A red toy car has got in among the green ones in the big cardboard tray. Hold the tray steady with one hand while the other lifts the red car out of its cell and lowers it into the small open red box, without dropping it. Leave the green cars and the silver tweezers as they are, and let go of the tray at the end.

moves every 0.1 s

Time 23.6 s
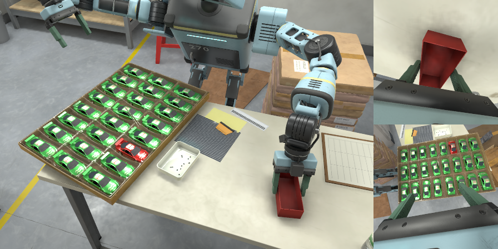C543 R405631500547582468452493413110e390627583 L581694381497594466600500490072e613627469

hold
L500500500500500500497
hold
L500500500500500500497
hold
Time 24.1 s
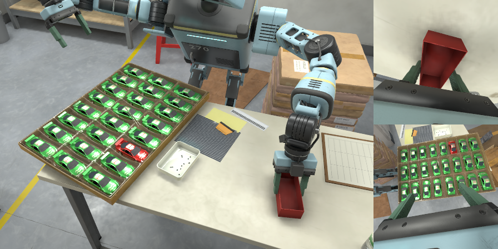C543 R405631500547582468452493413110e390627583 L581694381497594466600500490064e613627469

L500500500500500500497
hold
hold
L500500500500500500497
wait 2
R503503495500500501460 L499487501
R506507490501501501460 L498474502500501500500
R508511486501501500460e499506489 L493473507500507500500
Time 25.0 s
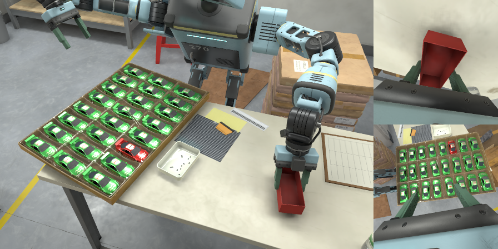C543 R407633497546582468451494413082e390626582 L580687382496594466599500488063e613624469

R509513483501500500460e499509485 L487483513500513500500
R510514481501500500471e500508484 L482491516500516500500
R511513481e501505486 L480497519500518500500
R511513482e501504486 L479499520500518500500
R511513482500501501500e501503487 L479498520500518500500
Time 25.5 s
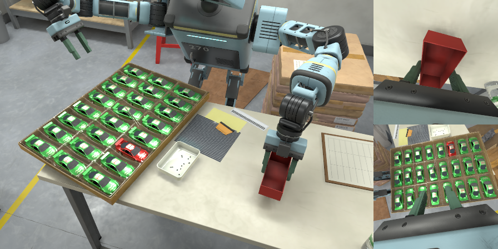C543 R412640487546583469451494413045e390630574 L570684392486594469591500458063e618620472

R511513481501501501500e502501486 L478499520500519500500
R510514481e503498487 L479500520500519500500
R510514482e503499486 L480501521501518500500
R510513482 L480499521501518500500
R511512481500501500500 L479498521500518500500
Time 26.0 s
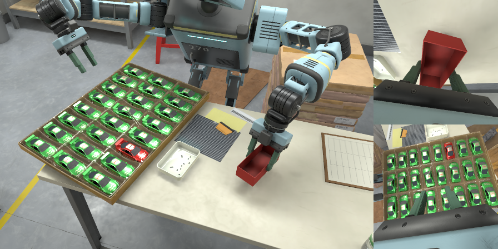C543 R418647477546584469451495413045e391630567 L558683403476594476571500430063e621620473

R510513481501501500500 L479500521500518500500
R510513481 L480500520500518500500
R511514482501500501500 L480500520500518500500
R511514482501501501500 L480499521500519500500
R510513481 L480499522501519500500
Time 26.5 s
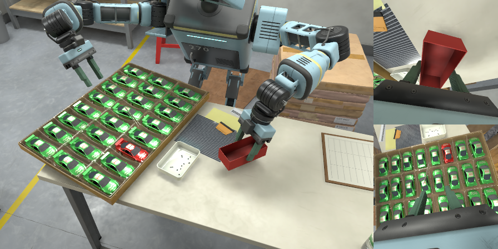C543 R424655467545584470450496414045e394631558 L547683414469594485543500410063e620621473

R510514481501500500500 L480499521501518500500
R510514482 L480500521500518500500
R511513482501501501500 L480500521500518501500
R511513482 L481500521500518500500
R511513481 L481499521500518500500
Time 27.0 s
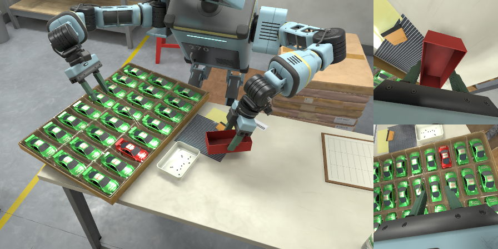C543 R430662457544585472449497414045e398633548 L537683425466594496510500400063e617621472

R510514481 L480499521500518500500
R510513481501501500500 L480499521500519500500
R510513481e511500482 L481500521501519500500
R511513482 L481500521501518500500
R510513482501500501500 L481500521500518500500
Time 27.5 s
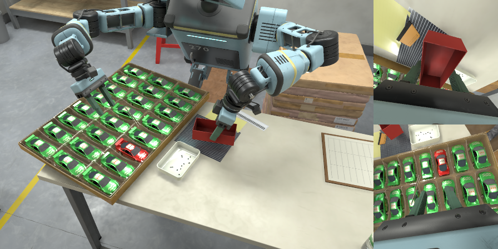C543 R435669447544586472449499414045e403634539 L526683436467594509475500403063e611622470

R510514482 L482503520500518500500
R511514481501501501500 L485508517500516500500
R510515482 L491517511500509500500
R510514482 L496524505
R510514482 L499522501
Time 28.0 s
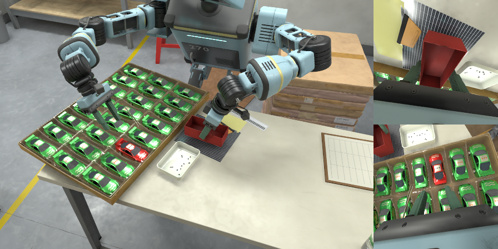C543 R441677437542587474448499415045e411637529 L520691443469594515458500409063e606625467

R510515483 L500514499
R508513486501501500500 L500507500
R507509489 L500504500
R504505493
hold
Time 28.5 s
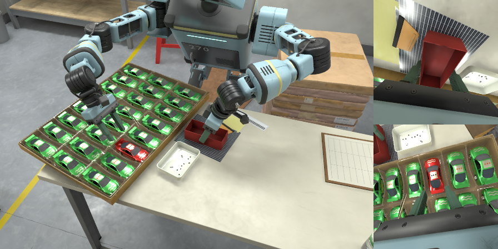C543 R444682431542587474447500415045e418640522 L520694443469594514458500409063e605627467

hold
hold
L500500500500500500517
hold
hold
hold
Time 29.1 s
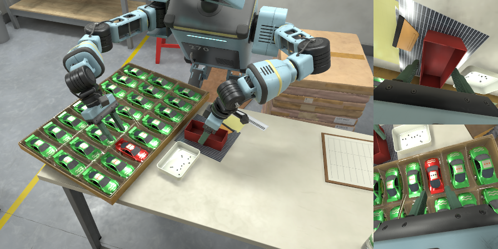C543 R444682431542587474447500415045e418640522 L520694443469594514458500409080e605627467

L500494500
L500484500
L501475506500501501500
L502471518
L503477532501502502497
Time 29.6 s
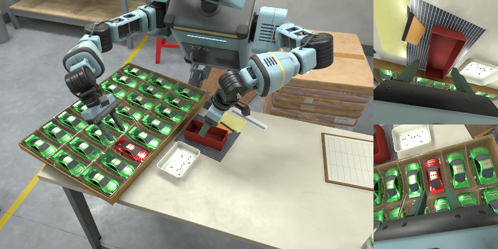C543 R444682431542587474447500415045e418640522 L521684446468594515457500410080e608622469

L504489544502503503500
L505498551503503504497e521500506
L505500552503503504497e520501506
L505500552502503503500e516499506
L505500552502503503497
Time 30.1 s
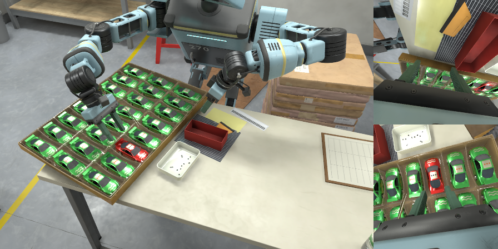C543 R444682431542587474447500415045e418640522 L523682472464591520453500412074e618620472

L504501551502503504500
L504505550503503504497
L503512539503503504500
L502519520503503504497
L501518506502503503500
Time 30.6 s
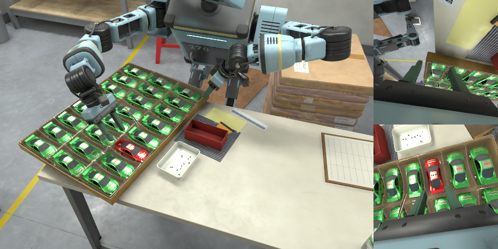C543 R444682431542587474447500415045e418640522 L525686494458587525448500414065e622621474

L500509501501502501497
hold
L500500500500500500497
hold
L500501499500500500497
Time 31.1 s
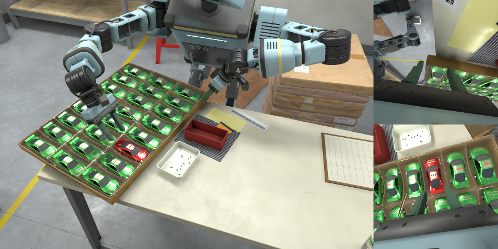C543 R444682431542587474447500415045e418640522 L525689494457587526447500415059e622623473

hold
L500500500500500500497
hold
L500500500500500500497
hold
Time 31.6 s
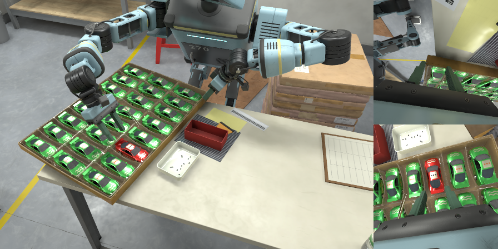C543 R444682431542587474447500415045e418640522 L525689494457587526447500415050e622623473

L500500500500500500497
hold
L500500500500500500497
L498501501
L494505502
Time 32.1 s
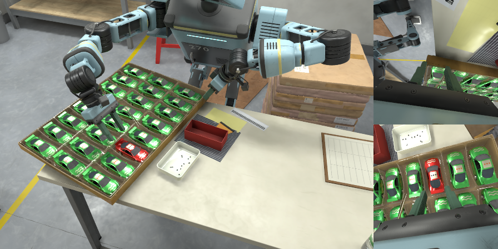C543 R444682431542587474447500415045e418640522 L524689494457587526447500415044e622623473

L494506502
L496504501
L498502501
L499502501500500500497
L499502501
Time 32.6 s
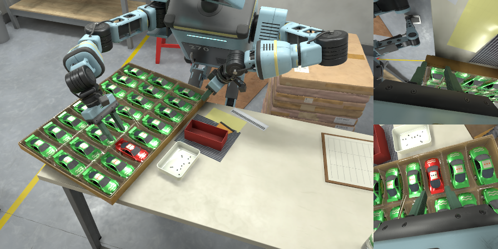C543 R444682431542587474447500415045e418640522 L523691495458587526447500415043e620623472

hold
hold
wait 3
R501507499
R503514498
R503517498500499500500
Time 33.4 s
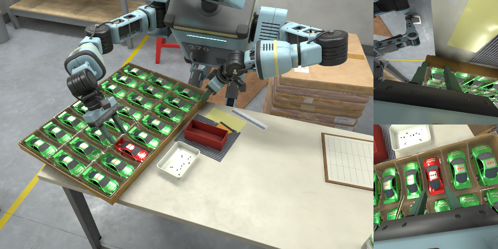C543 R445686430542587474447500415045e418642522 L523691495458587527447500415042e620623472

R502516499
R500512499 L499501500
R500508500
R500504500 L499502501
hold
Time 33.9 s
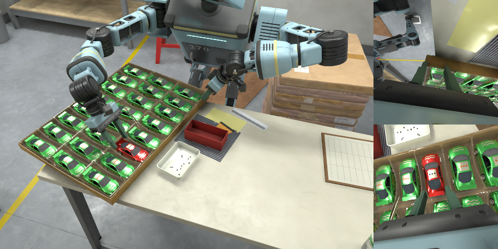C543 R446690430542587474448500415045e418645522 L523691495457587526447500415041e619623472

hold
R499500500500500500493
hold
R500500500500500500493
R500500500500500500493
hold
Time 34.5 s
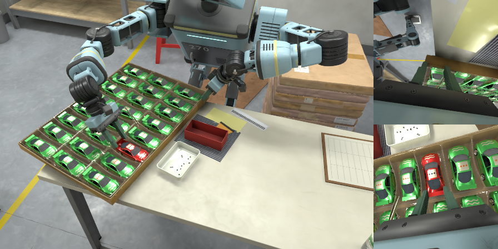C543 R446690430542587474448500415037e418645522 L523691495458587526447500415041e619623472

R500500500500500500493
R500500500500500500504
hold
hold
hold
hold
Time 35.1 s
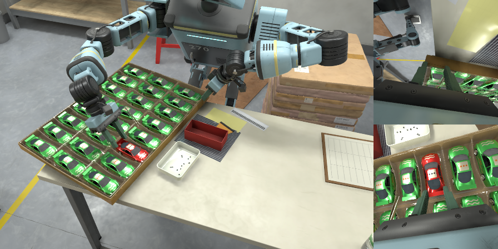C543 R446690430542587474448500415037e418645522 L523691495458587526447500415041e619623472

R500492500e500492501
R500484500
R502473500 L500501501
R507470502
R522476506 L499502501
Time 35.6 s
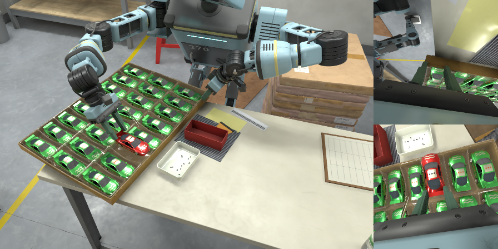C543 R448679431542587474448500415037e418639522 L523691495457587526447500415041e620623472

R538487511500498500500
R547495513e498494503
R550498514500498499500e501492500
R550500515500497499500
R550501514500497500500
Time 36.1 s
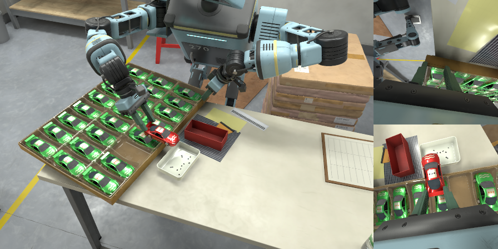C543 R474677438543587476451500413037e418635522 L523691495458587526447500415041e619623472

R549500513500498500500
R549499514500498499500
R549500514500497499500e514493491
R548500514500497500500
R543501512500498500500 L500501501
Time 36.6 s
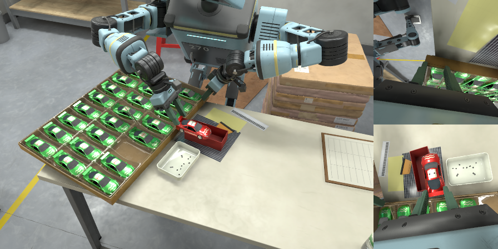C543 R500677445544587478455500411037e425632518 L523691495457587526447500415041e619623472

R536502510
R526503507 L499502501
R517502505
R508501503
hold
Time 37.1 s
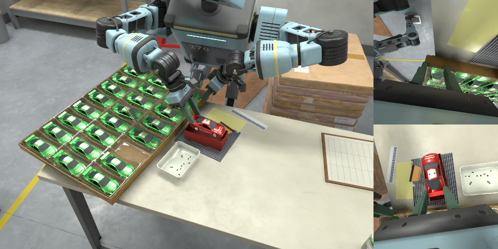C543 R511679448544587478456500410037e431631515 L523691495458587526447500415041e619623472

R500500499
L500501501
hold
L499502501
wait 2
R498500500500499500500
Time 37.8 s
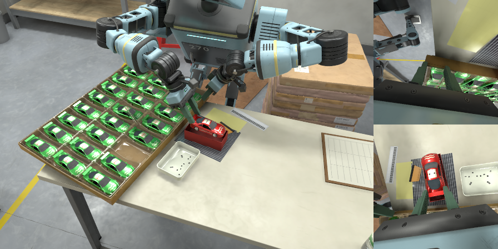C543 R511679448544587478456500410037e431632515 L523691495458587526447500415041e619623472

R497501498
R497502497500499500500 L500501501
R498504499
R499505500 L499502501
R500505500
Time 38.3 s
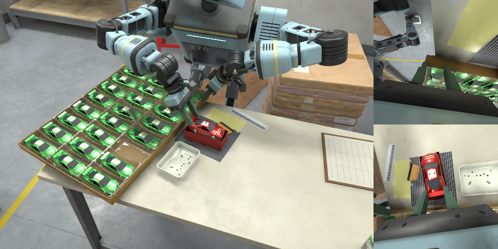C543 R510681447544587479457500410037e431633514 L523691495457587526447500415041e619623472

R500505500
R500506500
R500506500
R500506500 L500501501
R500505500
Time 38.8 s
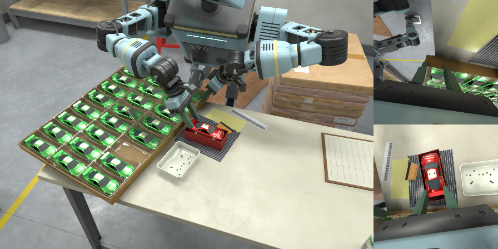C543 R510684447544587479457500410037e430635514 L523691495457587526447500415041e619623472

R500505500e499499501 L499502501
R500505500
R499505500
R499506500
R500506500 L500501501
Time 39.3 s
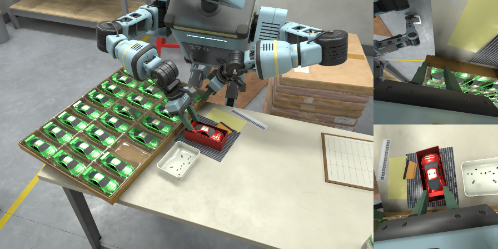C543 R510687447544587479457500410037e430635514 L523691495458587526447500415041e619623472

R500505500
R500505500 L499502501
R500506500
R500506500
R500506501
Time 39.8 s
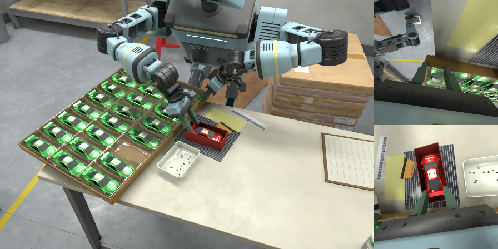C543 R510690447544587479457500410037e430637514 L523691495458587526447500415041e619623472

R500505501 L500501501
R499503500
L499502501
hold
hold
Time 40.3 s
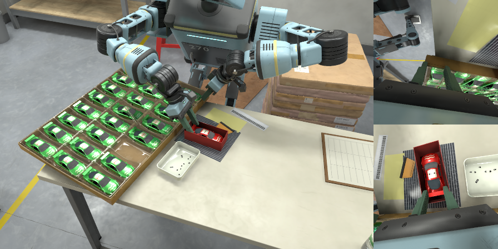C543 R510691448545587479457500410037e430638514 L523691495458587526447500415041e619623472

R500501500500500500510
R500501500500500500503
hold
hold
R500497500
